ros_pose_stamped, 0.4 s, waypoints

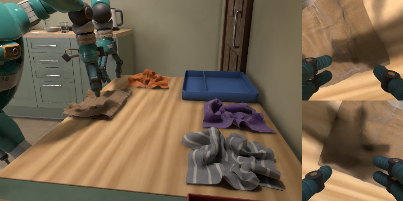R 520 -96 85, 12 2 -99, -39 92 -3, 55, tips 0 -37 146, 12 35 147, -12 35 147. L 519 75 86, 12 -2 -99, 39 92 3, 55, tips 0 37 146, 12 -35 147, -12 -35 147. Base. Camera 824 -862 318, -15 93 -32, 99 16 -1
right_pose: {position: {x: 0.5199, y: -0.0956, z: 0.0850}, orientation: {x: -0.197, y: 0.978, z: -0.001, w: 0.062}}
right_gripper: {position: 0.0550}
right_thumb: {thumb_x: 0.0000, thumb_y: -0.0367, thumb_z: 0.1459}
right_index: {index_x: 0.0115, index_y: 0.0354, index_z: 0.1468}
right_middle: {middle_x: -0.0115, middle_y: 0.0354, middle_z: 0.1469}
left_pose: {position: {x: 0.5191, y: 0.0749, z: 0.0860}, orientation: {x: 0.200, y: 0.978, z: 0.001, w: 0.060}}
left_gripper: {position: 0.0552}
left_thumb: {thumb_x: 0.0000, thumb_y: 0.0369, thumb_z: 0.1458}
left_index: {index_x: 0.0115, index_y: -0.0354, index_z: 0.1468}
left_middle: {middle_x: -0.0115, middle_y: -0.0354, middle_z: 0.1470}
base: {forward: 0.0000, left: 0.0000, turn_left: 0.000}

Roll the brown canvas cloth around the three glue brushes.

right_pose: {position: {x: 0.5273, y: -0.0895, z: 0.0789}, orientation: {x: -0.334, y: 0.941, z: 0.000, w: 0.049}}
right_gripper: {position: 0.0602}
right_thumb: {thumb_x: 0.0000, thumb_y: -0.0388, thumb_z: 0.1459}
right_index: {index_x: 0.0115, index_y: 0.0383, index_z: 0.1468}
right_middle: {middle_x: -0.0115, middle_y: 0.0383, middle_z: 0.1469}
left_pose: {position: {x: 0.5276, y: 0.0695, z: 0.0808}, orientation: {x: 0.336, y: 0.941, z: 0.005, w: 0.047}}
left_gripper: {position: 0.0604}
left_thumb: {thumb_x: 0.0000, thumb_y: 0.0391, thumb_z: 0.1458}
left_index: {index_x: 0.0115, index_y: -0.0383, index_z: 0.1468}
left_middle: {middle_x: -0.0115, middle_y: -0.0376, middle_z: 0.1470}
base: {forward: -0.0001, left: 0.0000, turn_left: 0.000}
